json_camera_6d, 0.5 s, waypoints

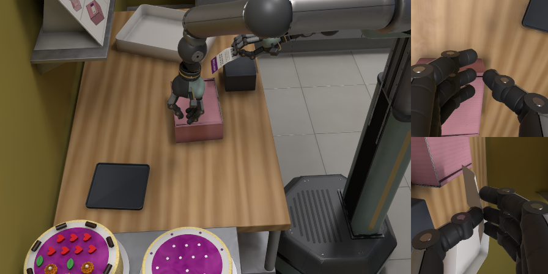R 109 -289 1623, -92 31 24, -38 -62 -69, 0, tips 0 -5 142, 23 9 147, 0 10 144, -23 9 147. L -60 -67 1422, -11 70 71, -99 -1 -15, 6, tips 0 13 145, 23 -12 147, 0 -11 147, -23 -11 146. Base. Camera 1992, -2 -69 -73
{"right": {"position": [0.109, -0.289, 1.623], "rotation": [0.065, 0.724, -0.687, -0.384, -0.617, -0.687], "gripper": 0.000, "thumb": [0.000, -0.005, 0.142], "index": [0.023, 0.009, 0.147], "middle": [0.000, 0.010, 0.144], "ring": [-0.023, 0.009, 0.147]}, "left": {"position": [-0.060, -0.067, 1.422], "rotation": [0.100, 0.718, -0.689, -0.989, -0.005, -0.150], "gripper": 0.006, "thumb": [0.000, 0.013, 0.145], "index": [0.023, -0.012, 0.147], "middle": [0.000, -0.011, 0.147], "ring": [-0.023, -0.011, 0.146]}, "base": [0.000, 0.000, 0.000]}

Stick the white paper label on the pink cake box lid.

{"right": {"position": [-0.029, -0.207, 1.566], "rotation": [0.096, 0.720, -0.687, -0.422, -0.596, -0.683], "gripper": 0.000, "thumb": [0.000, -0.001, 0.141], "index": [0.023, 0.009, 0.147], "middle": [0.000, 0.004, 0.142], "ring": [-0.023, 0.009, 0.147]}, "left": {"position": [-0.060, -0.066, 1.422], "rotation": [0.100, 0.717, -0.689, -0.989, -0.006, -0.150], "gripper": 0.007, "thumb": [0.000, 0.013, 0.144], "index": [0.023, -0.011, 0.146], "middle": [0.000, -0.011, 0.147], "ring": [-0.023, -0.011, 0.146]}, "base": [0.000, 0.000, 0.000]}
